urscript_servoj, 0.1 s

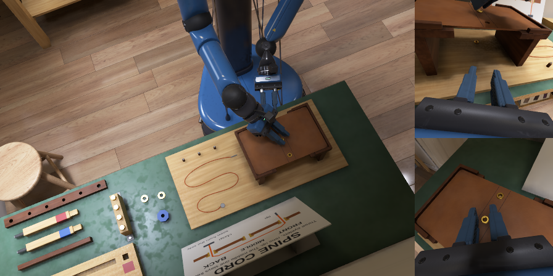R joints 0 2 96 33 -61 134, 581 -107 137, 58 48 -65, 64 -77 0, 22. L joints -54 -8 79 -81 -32 -88, 439 -84 57, 88 -33 -35, -35 -94 0, 28. Torso joints 769. Base. Camera 997 -394 1375, -38 5 -92, 36 93 -10
servoj([-0.0009, 0.0395, 1.6810, 0.5828, -1.0718, 2.3389]) # right
rq_move(195) # right
servoj([-0.9501, -0.1312, 1.3844, -1.4108, -0.5627, -1.5325]) # left
rq_move(179) # left
set_torso([0.769])
set_base([0.000, 0.000, 0.0000])

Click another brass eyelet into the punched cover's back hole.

servoj([-0.0011, 0.0402, 1.6921, 0.5788, -1.0809, 2.3465]) # right
rq_move(255) # right
set_base([0.000, 0.000, -0.0002])
